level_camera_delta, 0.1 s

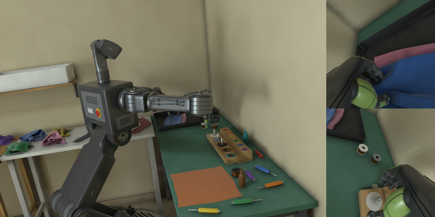R 196 562 1469, -5 100 4, 48 -1 88, 63, tips 16 7 124, 21 86 125, 4 86 125, -12 86 122, -27 88 109. L 0 643 1939, -1 100 -1, -92 -1 -40, 32, tips 15 -26 124, 21 -73 125, 4 -74 125, -12 -69 122, -27 -71 110. Base. Camera 663, -4 29 96, 99 12 0

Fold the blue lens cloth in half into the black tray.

R500500500500500500501t500499500i500499500m500500500r500500500l500500500 L499500500500500500506t500505500i500497500m500497500r500496500l500497501 B500500500
